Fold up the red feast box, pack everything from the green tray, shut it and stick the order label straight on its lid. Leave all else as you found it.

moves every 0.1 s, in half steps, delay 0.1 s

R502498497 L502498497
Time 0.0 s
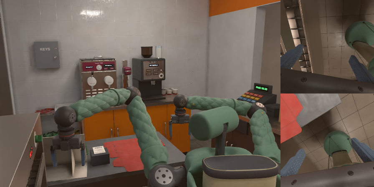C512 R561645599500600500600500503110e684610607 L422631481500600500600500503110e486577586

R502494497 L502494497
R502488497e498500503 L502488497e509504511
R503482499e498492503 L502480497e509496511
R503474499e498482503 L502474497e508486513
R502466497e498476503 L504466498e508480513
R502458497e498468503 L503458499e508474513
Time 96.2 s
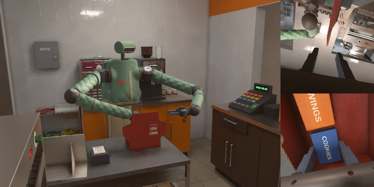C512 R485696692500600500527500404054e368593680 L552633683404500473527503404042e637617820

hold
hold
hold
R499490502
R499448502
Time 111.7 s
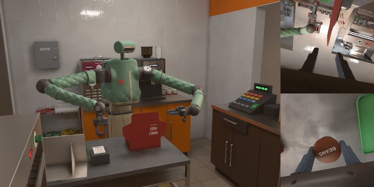C512 R424674681502600494404500473058e302579715 L551632683404500473527503404042e637616820

R633498497e624518408
R638498497e630516412
R631498500e630516424
R630498502e631518432
R626496504e630516441
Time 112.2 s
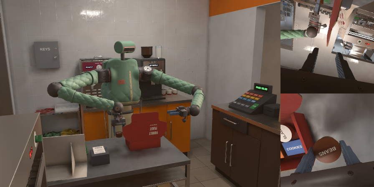C512 R459675680502600494404500473058e333582692 L552633683404500473527503404042e637617820

R621498508e630520451
R617500510e625522460
R616500512e623518466
R613502512e619518472
R616500512e627520478
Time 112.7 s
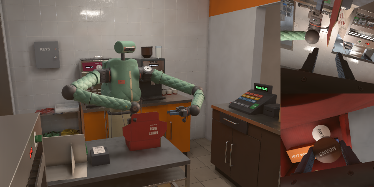C512 R487675682502600494404500473058e364586680 L552633683404500473527503404042e637617820

R613500512e622520484
R604498511e613518490
R565498508e575514496
R521498505
hold
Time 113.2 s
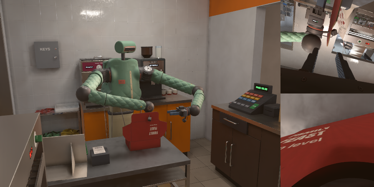C512 R515676684502600494404500473058e391589677 L552633683404500473527503404042e637616820

R494496501
hold
hold
R497500501
hold
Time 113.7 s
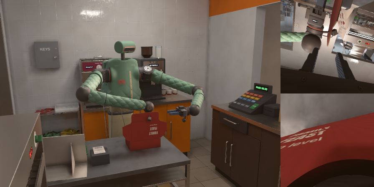C512 R515676685502600494404500472058e391589677 L552632683404500473527503404042e637616820

hold
hold
R494532501
R494568501
R494588501e522554507
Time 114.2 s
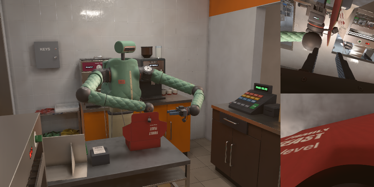C512 R514681684502600494404500473058e391590677 L552632683404500473527503404042e637616820

R497578501e524544507
R497558501
R496534502
R496512502
R496502502500500500509
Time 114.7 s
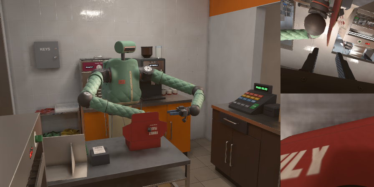C512 R514697684502600494404500473058e393600678 L552632683404500473527503404042e637616820

hold
hold
hold
R499490502
R499450502
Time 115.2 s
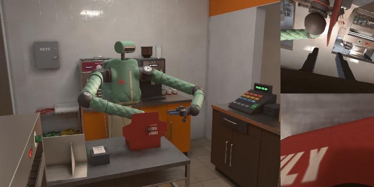C512 R514697684502600494404500473067e393600678 L552632683404500473527503404042e637616820

R496406502498498499500e496456492
R483386500497494498500e480442491
R463396501498486496475e460444494
R430424500497470493500
R397444498496454488500
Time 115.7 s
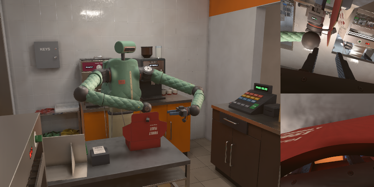C512 R509675684505600492406502465065e387589677 L552632683404500473527503404042e637617820

R377460498494446484500e353476527
R373460498494444484500e347476538
R373460498493444485500e348474548
R377460498493444485500e353480559
R381460496493444485500e359482568
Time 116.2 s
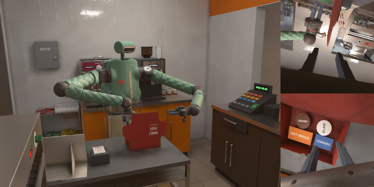C512 R478665683521597493434509426042e348580685 L551632683404500473527503404042e637617820

R388458491493442485500e370486573
R419458473494442484500e404482558
R450456453492438483500
R487454430492438483500
R509450412492436483500
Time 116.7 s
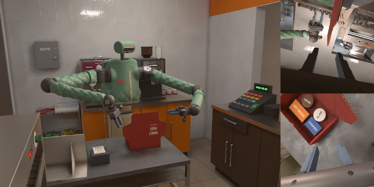C512 R458654676537593502482510402042e318575701 L552632683404500473527503404042e637617820

R522450408492436483500
R522452415491440484500
R513466449493460488500e536506476
R503484485
hold
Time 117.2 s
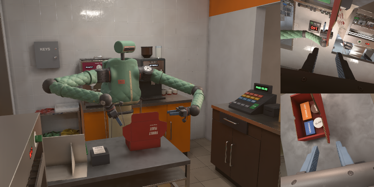C512 R462644657544588517528505404042e322576699 L552633683404500473527503404042e637616820

hold
hold
hold
R501500498
R500500500
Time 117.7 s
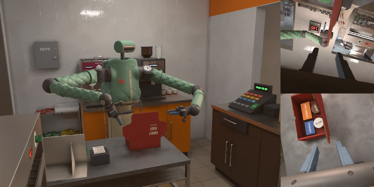C512 R462644657544588516527504404042e322576698 L552632683404500473527503404042e637616820

hold
hold
hold
hold
R507512505 L462498488e477540470
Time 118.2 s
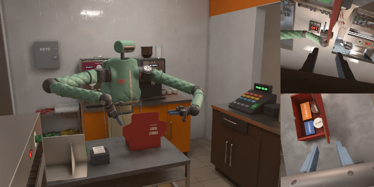C512 R462644657544588516527504404042e322576698 L552632683404500473527503404042e637616820

R515528506 L427498476e458574455
R519540508 L410498472e447588449
R517538507 L423496474e448578455
R516538511 L429496480e449574460
R516532511497500501460 L440496488502498501460e452566467
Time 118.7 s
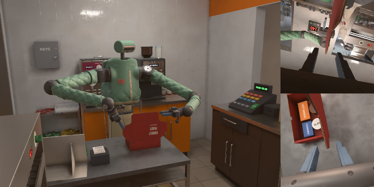C512 R466652658544588517527504404042e325578696 L535632677404500473527503404042e629630813

R512520508497498501460 L465496495500498500460e465546476
R504504505500498500460 L488496499500500500464
R501498503500500500500
hold
hold
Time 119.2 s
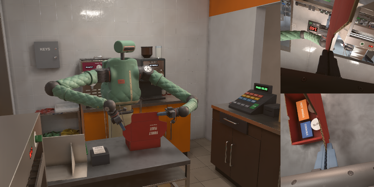C512 R468656659544588516528503404002e328580695 L529632676404500473527504404002e624638810

L498498503494498498500
L494500515464498490500
L491504530427500479500
L488512538402500474500e467560523
L487520540388500469500
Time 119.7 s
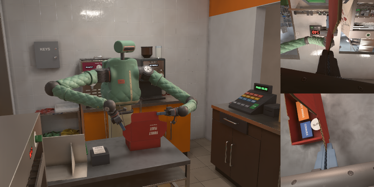C512 R468656659544588516528503404002e328580695 L528632678404500472527479406002e622642813

L488528535383500468500
L490536529386500468500
L493540522386500468500e441576515
L495544514385500467500e436572509
L498546503385500467500e431570499
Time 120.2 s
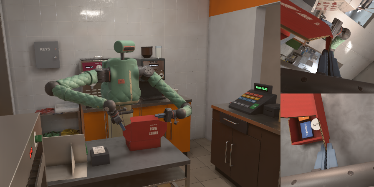C512 R468656659544588516528503404002e328581695 L526641686404500472507403478002e611660822

L501544496385500467500e428566492
L502540487389500467500e428560482
L502534482398500471500e434548476
L504524483418500478500
L502512489451498486500
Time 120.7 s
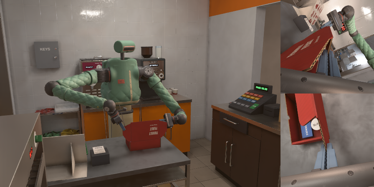C512 R468656659544588516528503404002e328580695 L527651683404500473481428567002e595675822

L498492506512498503500
L493476522570498519500
L492462526603500530500e557454502
L495456521611500533500e562444494
L498456511607502532500e557442484
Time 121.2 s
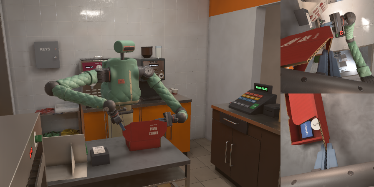C512 R467656659544588515528503404002e328580695 L526647686404500472490406532002e599672824

L499458504597502528512e549446478
L500472500562502519500e526466479
L499488502
L501496503503500502500
L505496506
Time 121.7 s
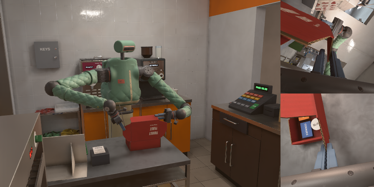C512 R468656659544588516528503404002e328580695 L525641686404500472507403476014e610661822

L537496513501502498500
L566494521501506496526
L565496518485518483500
L546500510465530469500
L528502502451538459500
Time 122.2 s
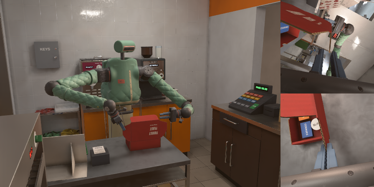C512 R468656659544588516528503404002e328580695 L536641689402506480497402482028e614657824

L521506498444542452500e509458419
L518506495440544449500e509452419
L518506495439546448500e509452424
L521508495439546448500
L523506491437546447500
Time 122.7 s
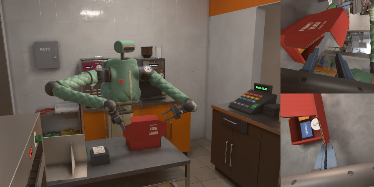C512 R468656659544588516528503404002e328580695 L542643688410544504461417539040e617647809

L522506489437546447500
L519508486439544451500
L517510485442542453500
L515514486446540455500
L509518487456532462500
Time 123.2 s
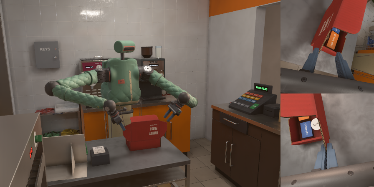C512 R468656659544588516528503404002e328580695 L547646684437578501459466585040e620637800

L498528489466524472500
L485542490480514484500
L475550495492504494460
L481534499
hold
